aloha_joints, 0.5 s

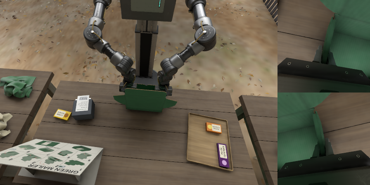R joints 71 9 -101 71 -61 -33 -32, 603 -89 825, 38 -4 -93, -1 -100 4, 11. L joints 79 13 -118 78 -52 -24 -26, 603 152 824, 36 6 -93, 0 -100 -6, 13. Torso joints 816. Base. Camera 1091 24 1690, -54 -4 -84, -9 100 1
[1.382, 0.233, -2.065, 1.357, -0.904, -0.427, -0.460, 0.12, 1.236, 0.151, -1.763, 1.235, -1.065, -0.583, -0.564, 0.10, 0.816, 0.000, 0.000, 0.000]

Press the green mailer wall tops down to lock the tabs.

[1.349, 0.215, -2.086, 1.325, -0.864, -0.469, -0.475, 0.10, 1.211, 0.127, -1.793, 1.189, -1.026, -0.605, -0.591, 0.08, 0.812, 0.000, 0.000, 0.000]
